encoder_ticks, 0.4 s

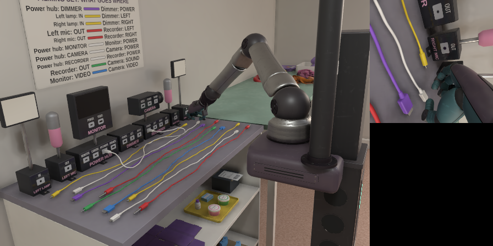R joints 48 63 20 70 23 2 -95, 654 -419 19, 15 -55 -82, 97 25 1, 10, tips 17 29 106, 18 65 107, 6 43 74, -10 40 66, -21 39 59. Torso joints 622. Base. Camera -195 988 519, 53 -80 -30, -84 -54 -5
2597,2760,2270,2845,2305,2072,965,10,17,29,106,18,65,107,6,43,74,-10,40,66,-21,39,59,622,0,0,2048

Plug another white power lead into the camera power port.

2663,2807,2368,2841,2252,2062,905,6,18,33,107,19,60,108,6,43,75,-10,40,67,-22,39,60,622,0,0,2048
